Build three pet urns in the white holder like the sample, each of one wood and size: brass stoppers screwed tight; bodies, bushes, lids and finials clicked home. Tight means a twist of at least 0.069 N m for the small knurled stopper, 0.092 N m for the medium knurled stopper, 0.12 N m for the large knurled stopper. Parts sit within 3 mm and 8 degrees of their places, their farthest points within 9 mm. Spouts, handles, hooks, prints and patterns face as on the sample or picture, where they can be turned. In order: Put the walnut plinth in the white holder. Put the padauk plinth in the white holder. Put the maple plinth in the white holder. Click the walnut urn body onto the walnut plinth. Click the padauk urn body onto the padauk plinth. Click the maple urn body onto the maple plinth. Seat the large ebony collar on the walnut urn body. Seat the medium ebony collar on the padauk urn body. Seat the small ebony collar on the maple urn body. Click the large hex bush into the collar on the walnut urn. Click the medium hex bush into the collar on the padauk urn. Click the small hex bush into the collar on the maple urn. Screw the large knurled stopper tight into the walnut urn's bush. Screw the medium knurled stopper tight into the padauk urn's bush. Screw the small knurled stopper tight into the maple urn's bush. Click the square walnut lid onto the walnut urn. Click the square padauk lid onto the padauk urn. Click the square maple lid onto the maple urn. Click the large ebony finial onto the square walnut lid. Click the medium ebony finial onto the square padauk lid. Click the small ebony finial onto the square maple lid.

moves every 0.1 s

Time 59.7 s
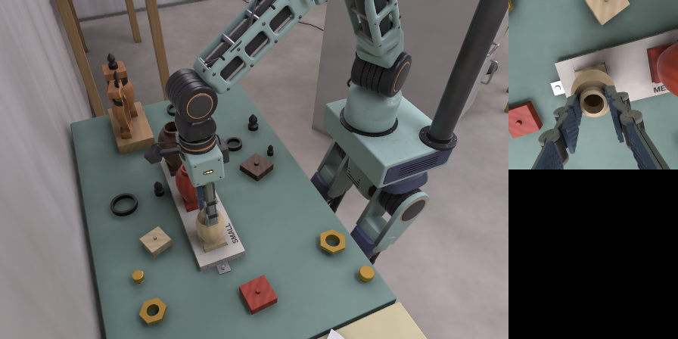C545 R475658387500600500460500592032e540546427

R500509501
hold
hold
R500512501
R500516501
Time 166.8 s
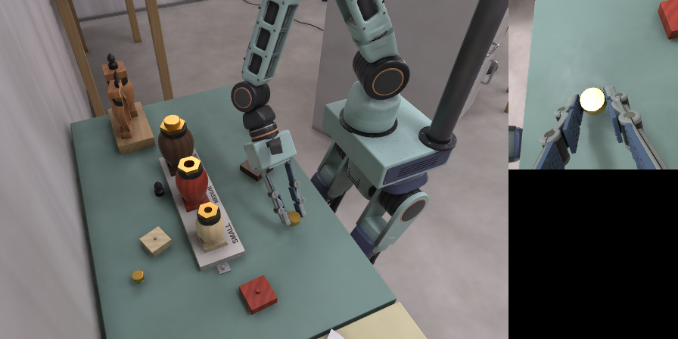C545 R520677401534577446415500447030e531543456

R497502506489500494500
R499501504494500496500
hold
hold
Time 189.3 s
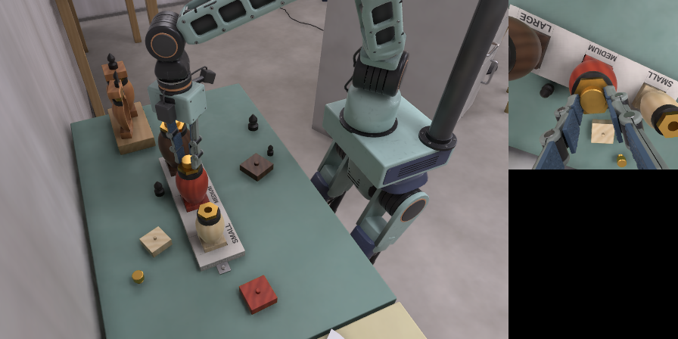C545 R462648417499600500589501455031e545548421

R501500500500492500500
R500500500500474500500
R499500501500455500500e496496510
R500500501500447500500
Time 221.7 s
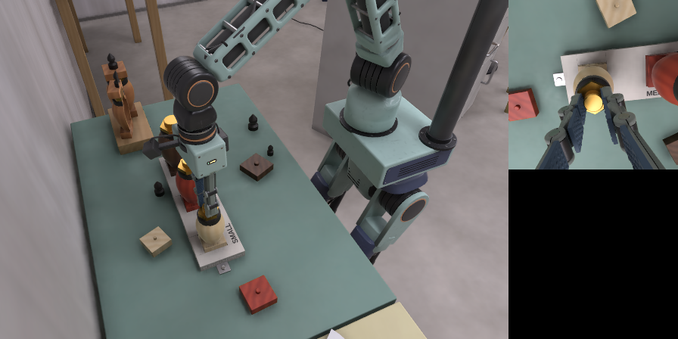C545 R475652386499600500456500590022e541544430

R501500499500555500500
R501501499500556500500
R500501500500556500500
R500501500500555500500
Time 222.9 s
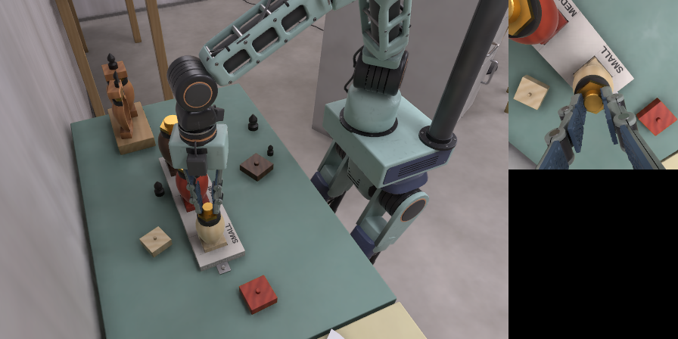C545 R475652386499600500600501497022e549547419

hold
hold
R500501499500509500504
R500501499500517500500
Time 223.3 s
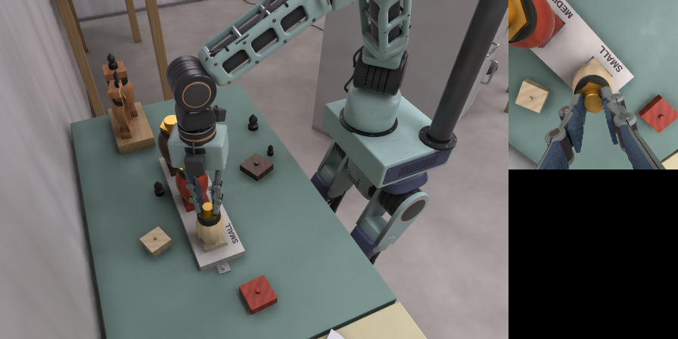C545 R475652386499600500599501488022e549547419

R500501499500514500500
hold
hold
hold
hold
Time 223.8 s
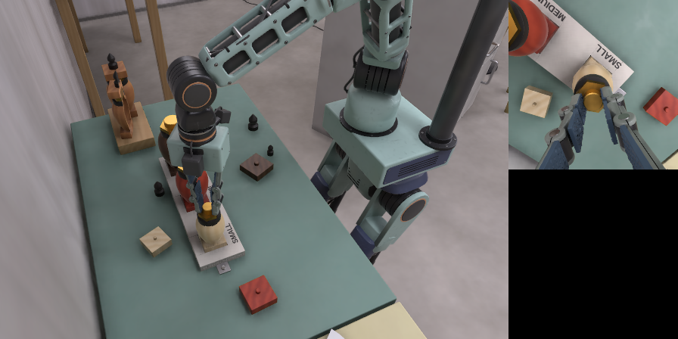C545 R475652386499600500598501480022e549548418

R500501500500501500513
hold
hold
hold
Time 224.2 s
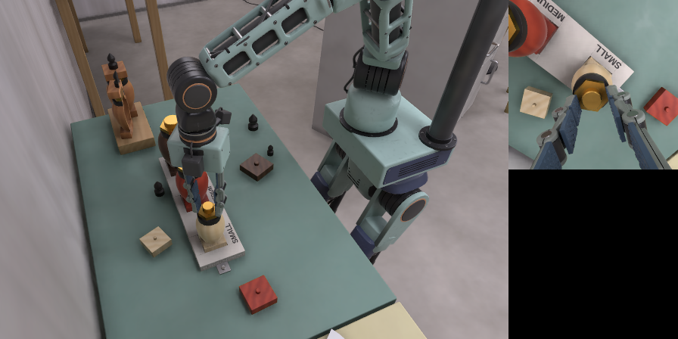C545 R475653386499600500598501479035e549548418

hold
hold
R501490502500500500540
R502482505500498500540
R507486515500492500540
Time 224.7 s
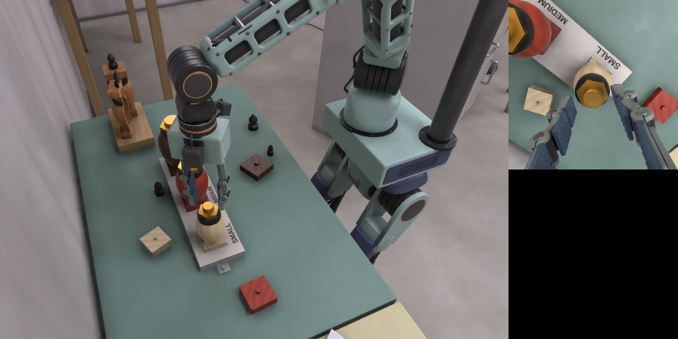C545 R475649387499600500598501480048e551546420

R511497526500485499538
R514505534500471499500
R515509538500459500500
R515511538500453500500
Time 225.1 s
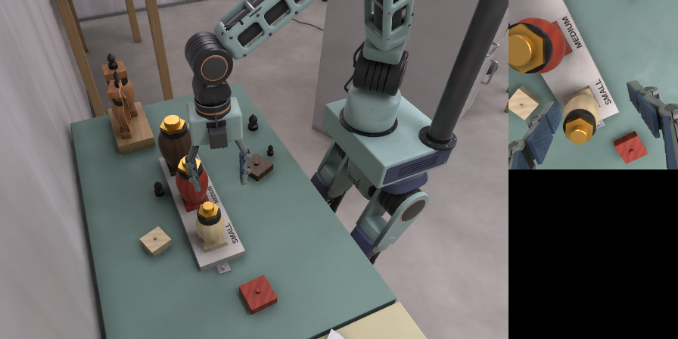C545 R482650403499600500595501530086e553540431

R515511536500451500500
R514511534500451500500
R514511534500451500500
R515511535500451500500
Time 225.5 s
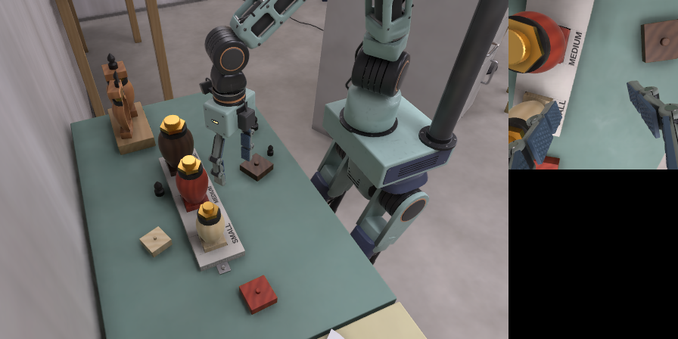C545 R487655416499600499558501582086e555536443

R514510535500452500500
R514510535501452500500
R514510534501452500500
R514511534500451500500
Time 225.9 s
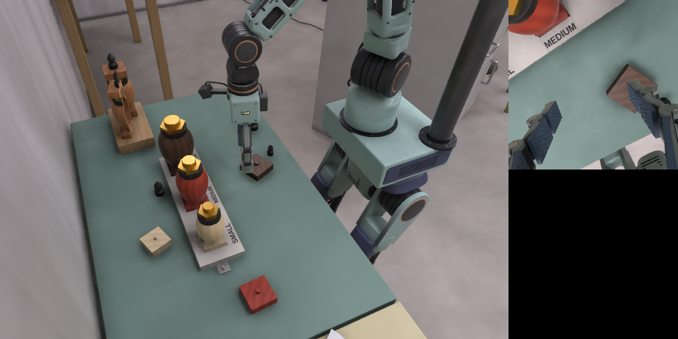C545 R494660433499600499480500598085e558534452

R514512534500453500500
R514518534501457500500
R513522530501465500500
R508523519501478499500
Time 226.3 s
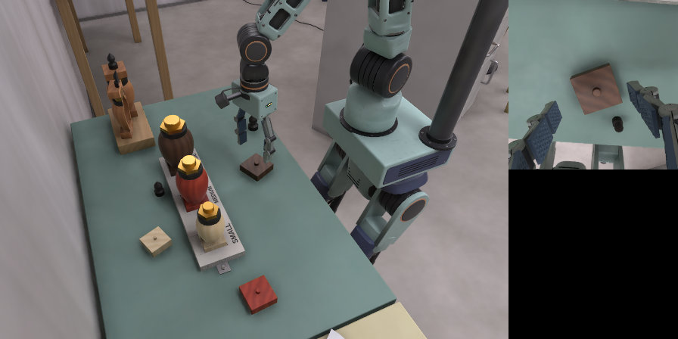C545 R500668447500600499429500571086e559533456

R503519508501491500500
R501512502501497500500
hold
R500500500500500500500
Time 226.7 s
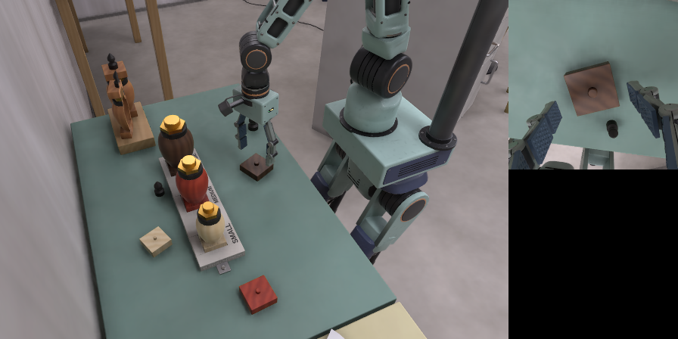C545 R500672448500600500426500567086e555534454

hold
hold
R499507499
R499515499
R499521499e482507485
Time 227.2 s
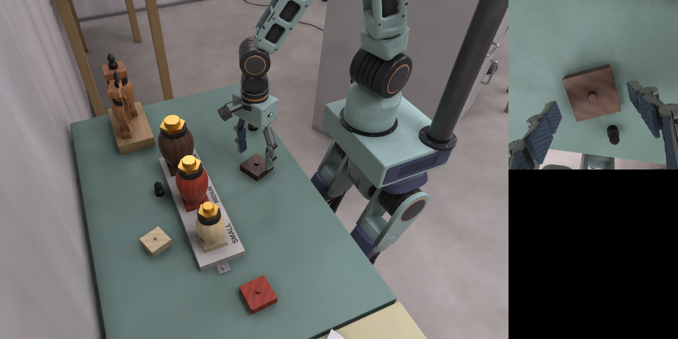C545 R500676448500600500426500567086e552535452

R500522500e480508485
R500518500e483507489
R500512500
R500506500
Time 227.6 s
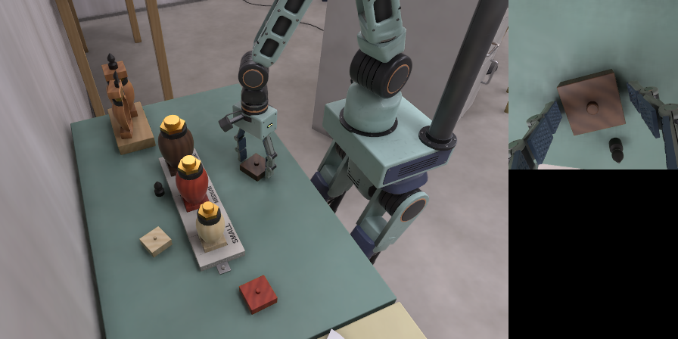C545 R500683448500600500426500567086e545538447

hold
R500500500
R500500500500500500468
hold
hold
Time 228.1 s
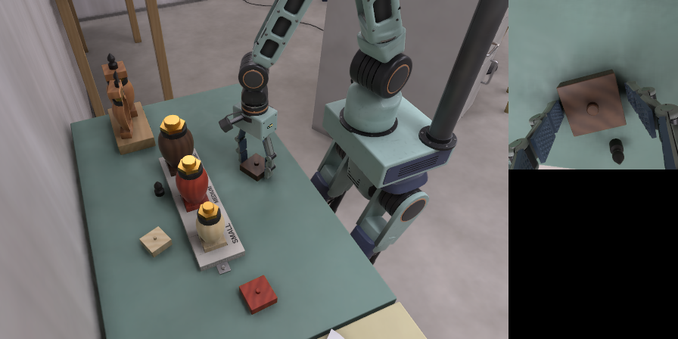C545 R500683448500600500426500567076e545538446

hold
hold
hold
hold
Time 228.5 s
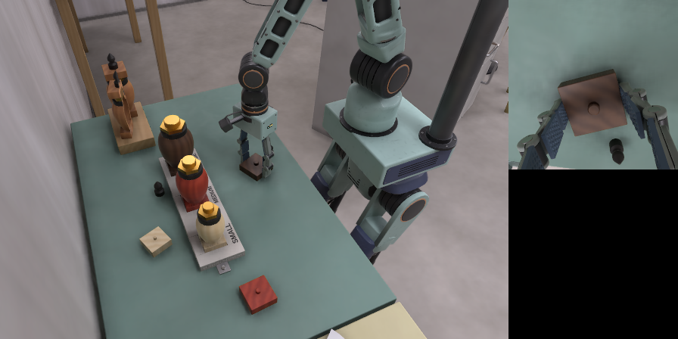C545 R500683448500600500426500567065e545538446

hold
R500490500
R500478500500501500500
R498463500500503500500
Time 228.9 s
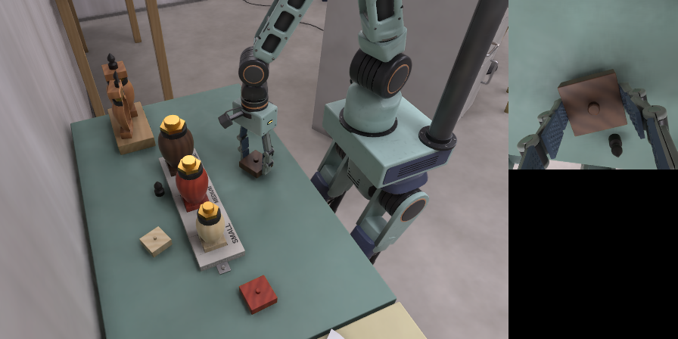C545 R499680448500600500426500567064e549536449

R494454500500505500500
R488450500500507500500
R482451501500508499500
R474455501500509499500
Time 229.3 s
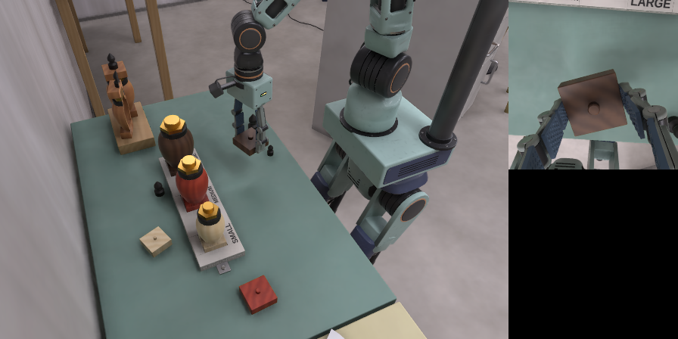C545 R495658448500600500433500574064e562532459

R467460501500510499500
R461465500500510500500
R457470500500510500500
R454475500500510500500
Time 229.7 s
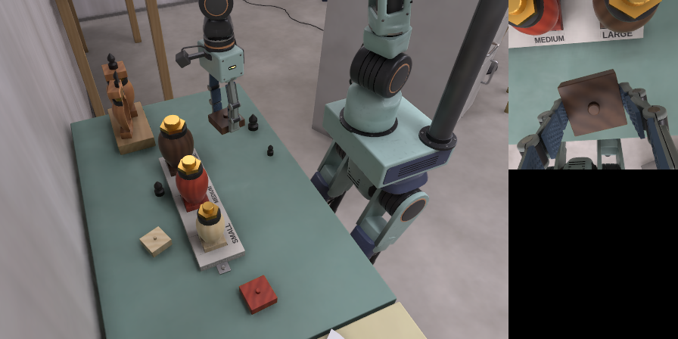C545 R479642448500600500445501583064e557533455

R451478501500509500500
R451479501500509501500
R452480501500508501500
R460484501500506501500
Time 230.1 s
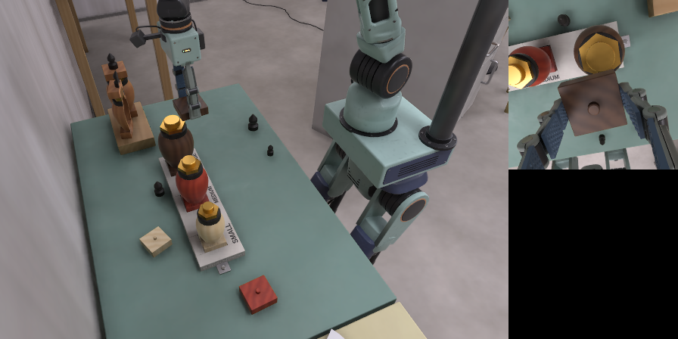C545 R458633448501600500457501590064e542539447

R467489501
R480499500500501501500
R490507500
R496507500
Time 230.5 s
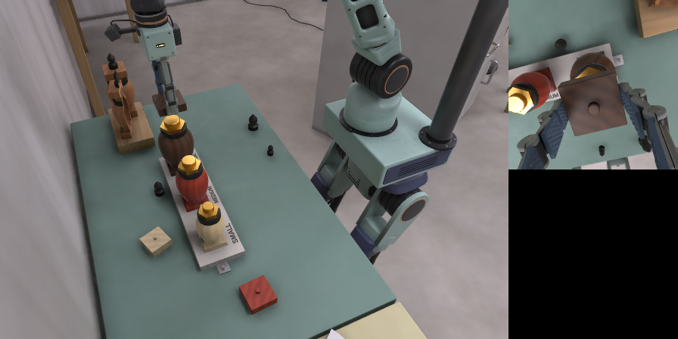C545 R448631448500600500459500591064e534543444

hold
hold
R500500500500501500500
hold
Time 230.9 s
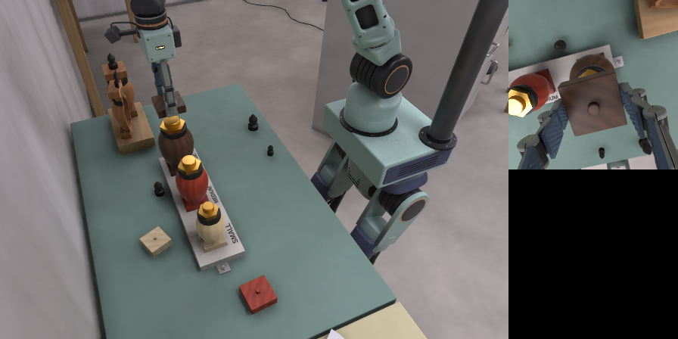C545 R448632448500600500460500592064e533543444

hold
R500508500
R500517499e496503494
R500519499
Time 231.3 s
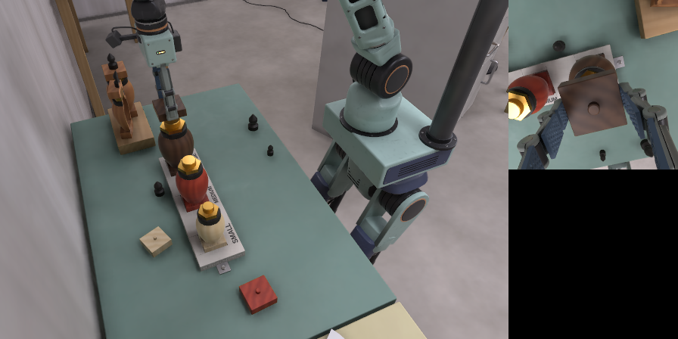C545 R448636448500600500460500592064e532544443

R500517500
R500514500
R500512500
R500511500
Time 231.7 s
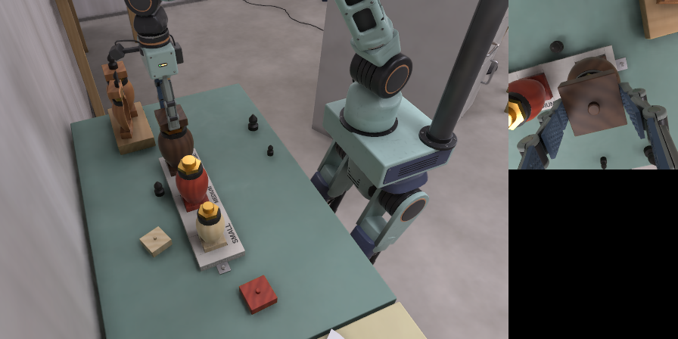C545 R448642448500600500460501592064e531545442

R499509500
R499508501
hold
hold
R499504500
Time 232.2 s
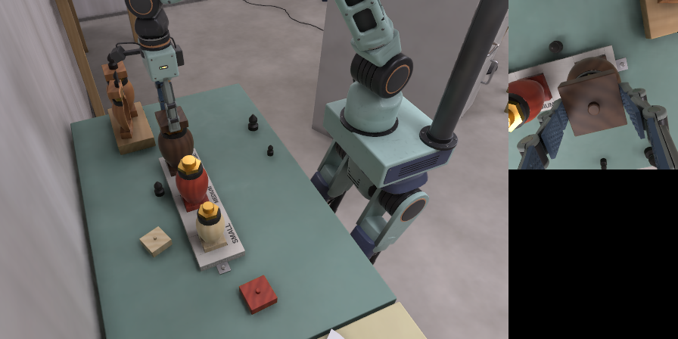C545 R448643448500600500460500592064e530545442

R499501500500499500513
hold
R500500501
hold
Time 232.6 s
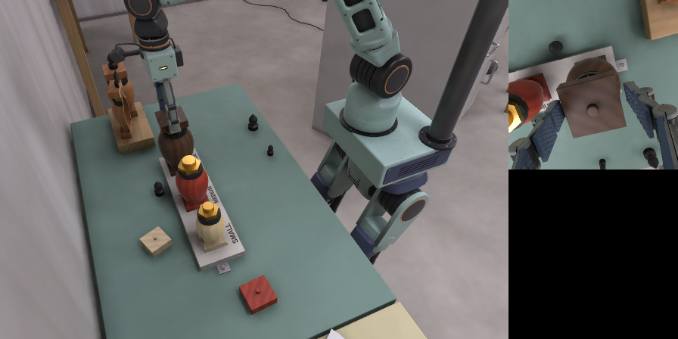C545 R448643448500600500459500591078e531545442

R500499500
hold
hold
R500489500
R501479499
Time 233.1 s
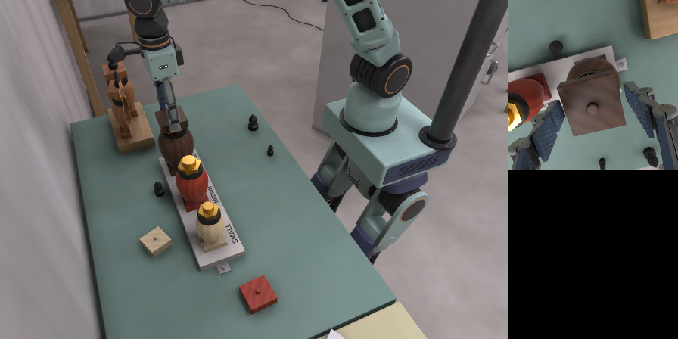C545 R448643448500600500459500591078e531545442

R506471494
R512471487
R520483477
R527498468
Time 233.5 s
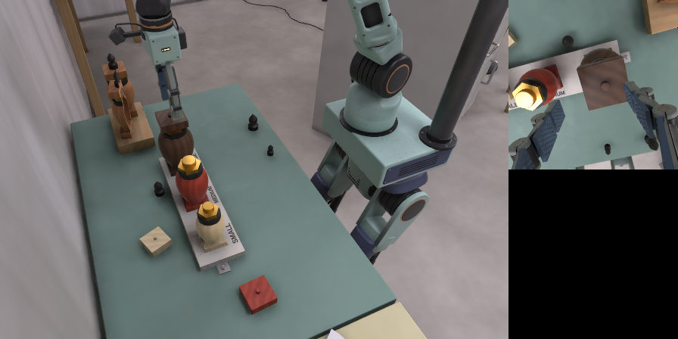C545 R453631442500600500459500591078e538541444

R532510464
R533515462501499500500
R532518462
R531518460500499499500
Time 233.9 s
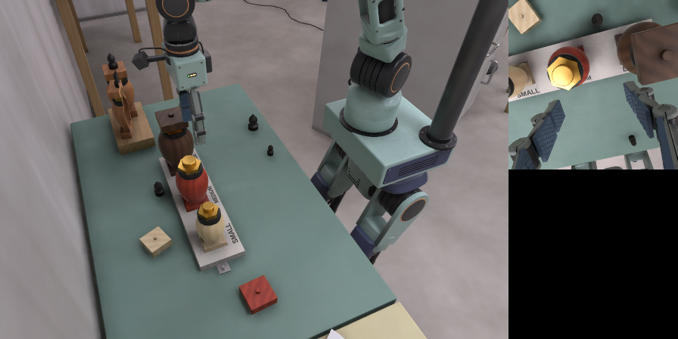C545 R467637426499600501458499591078e548537443

R530517460
R528517459
R527518457500499500500e508502487
R524518456500498500500
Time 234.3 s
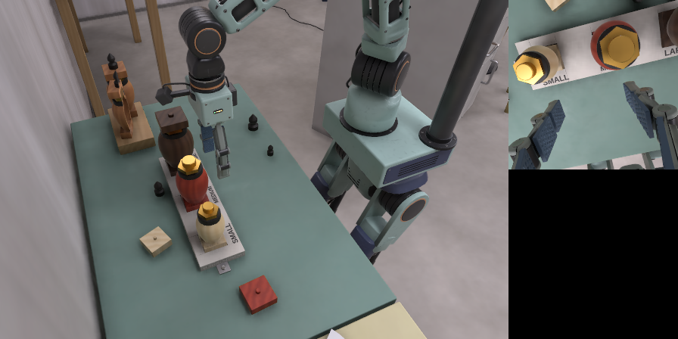C545 R479644408500600501457499590078e553537440

R522517456
R521517456
R520518454499499500500
R517517454
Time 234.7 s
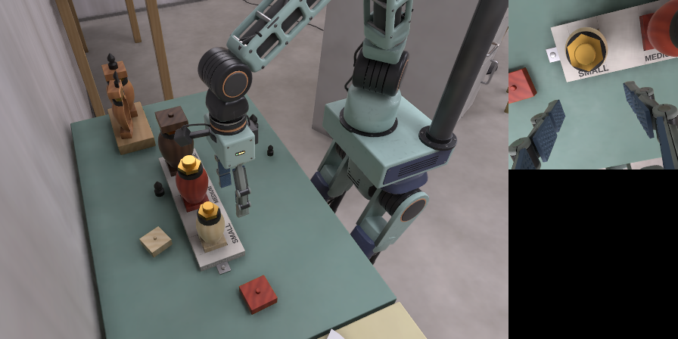C545 R489652389500600501456499590078e553540431

R516517453499499500500
R515517452
R514517452500499500500
R513518453e499519468
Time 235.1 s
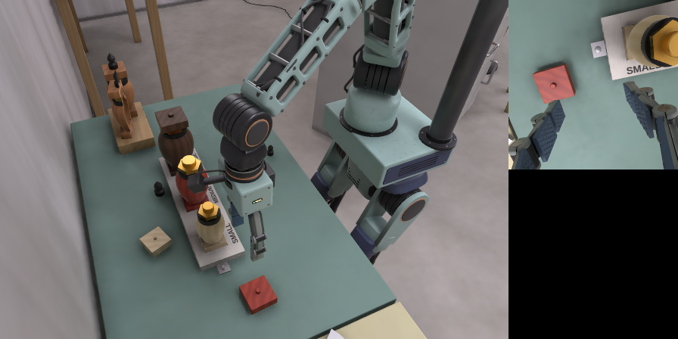C545 R496659368500600501455499589078e552546419

R510522460499499500500e499519471
R509526468
R505524482
R502518493
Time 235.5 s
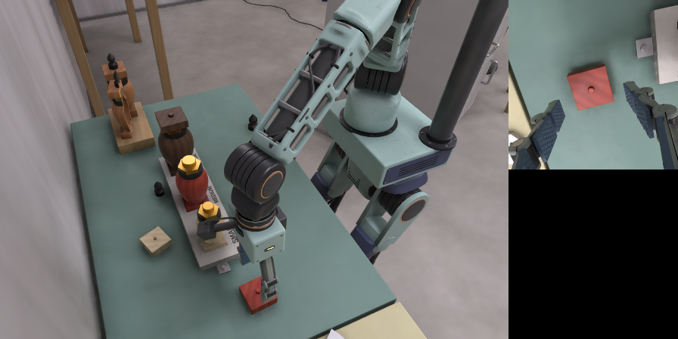C545 R500670354500600501454499589078e552554408

R500509499
hold
hold
hold
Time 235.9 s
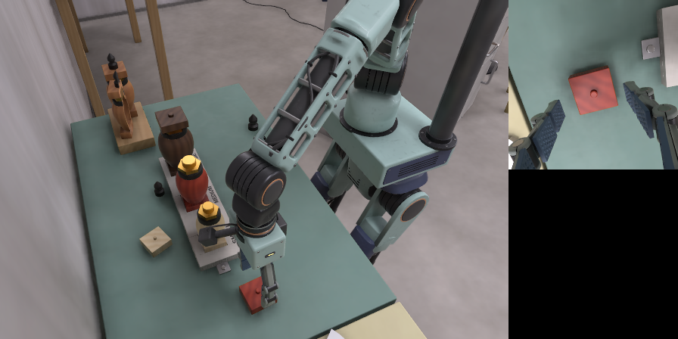C545 R500672354500600500454500589078e551555407

R500507501
R500515501
R500522501
R500522500
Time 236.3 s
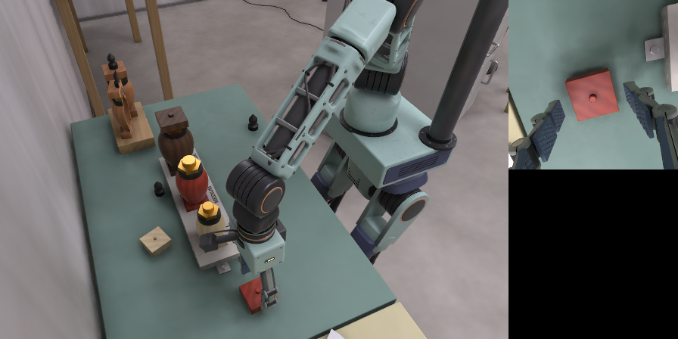C545 R500678354500600500454500589078e550557406

R501518500
R501512500
R500506500
hold
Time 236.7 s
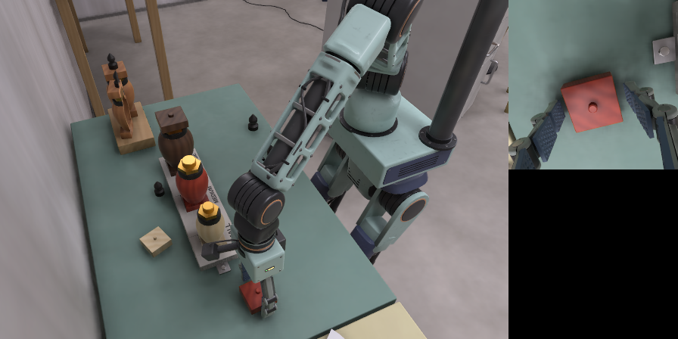C545 R500683354500600500454500589078e549559403

hold
R500500500500500500469
hold
hold
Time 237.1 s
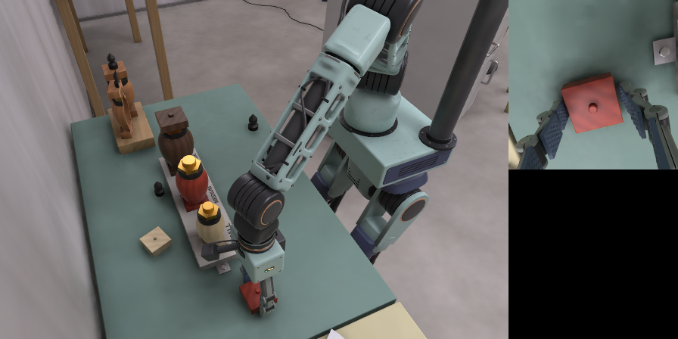C545 R500683354500600500454500589060e548559403

hold
hold
hold
hold
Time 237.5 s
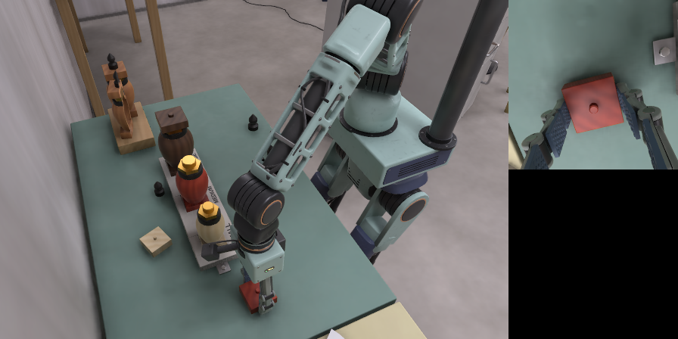C545 R500683354500600500454500589058e548559403

hold
R500489500
R500476501
R498461503
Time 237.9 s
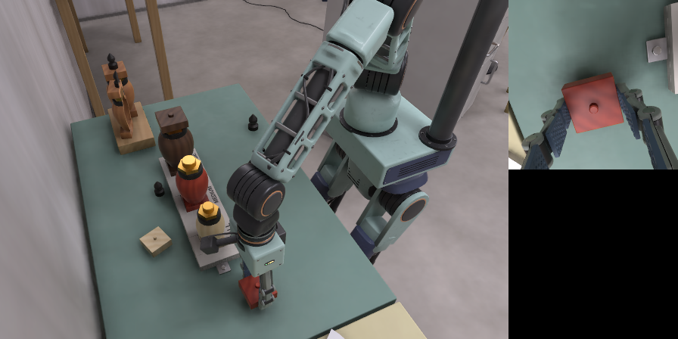C545 R500679354500600500454500589058e550557405

R496451506
R492449513
R487452521501501499500
R482458529501502499500
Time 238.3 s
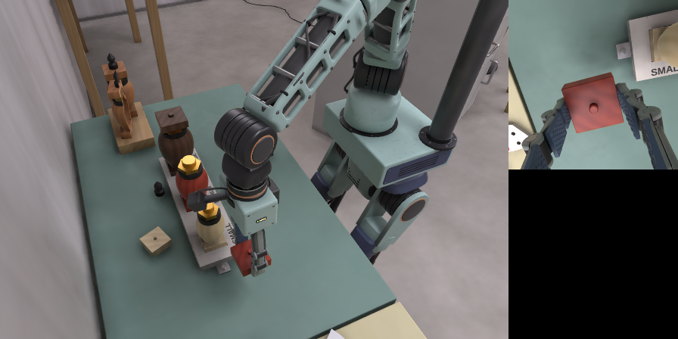C545 R496655361500600500455500589058e552548416

R479465535
R476473541500501500500e500488522
R473480543500501500500
R472484544
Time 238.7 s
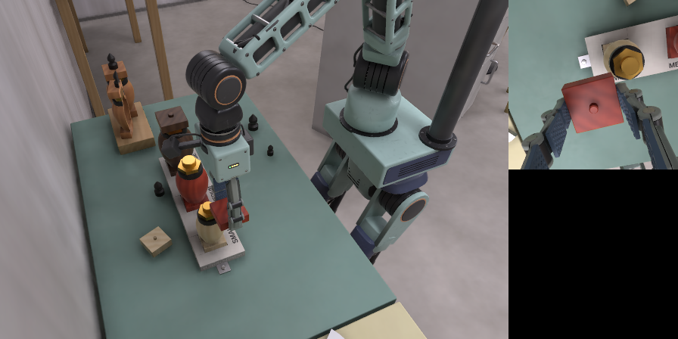C545 R485644379500600500456500590058e552543426

R472486546501502500500
R473487546
R473487546500501500500
R471486546500501500500
